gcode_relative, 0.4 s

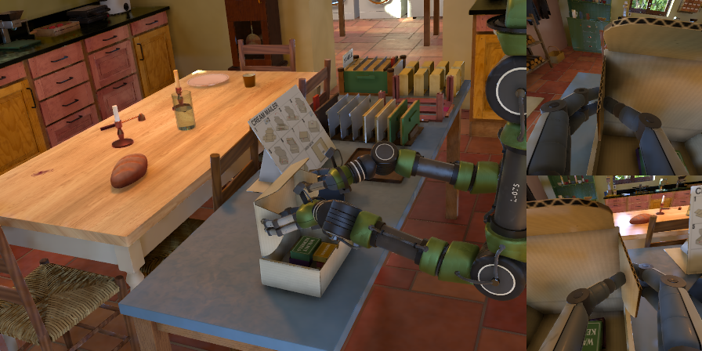R 655 -102 188, 95 0 -31, 0 -100 0, 0, tips 0 8 140, 12 22 146, -12 23 146. L 658 103 187, 95 0 -31, 0 -100 0, 0, tips 0 -8 140, 12 -24 146, -12 -24 146. Base. Camera 43 1287 915, 43 -81 -41, -90 -42 -11

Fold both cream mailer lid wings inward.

T1 G91 G1 X4.7 Y3.5 Z-12.7 A0.1 B-0.6 C0.4 S0.0
T2 G91 G1 X3.2 Y-2.9 Z-11.8 A0.0 B0.0 C0.2 S0.0
